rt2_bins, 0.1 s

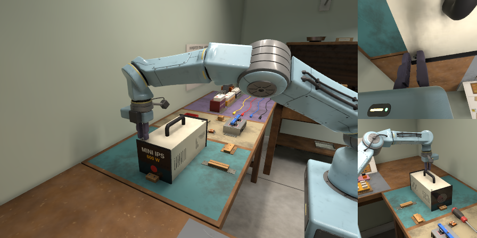R 663 264 932, 0 0 -100, -100 0 0, 13. Camera 277 684 1209, 48 -79 -37, -86 -52 -1

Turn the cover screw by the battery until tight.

0 125 129 128 128 128 128 210
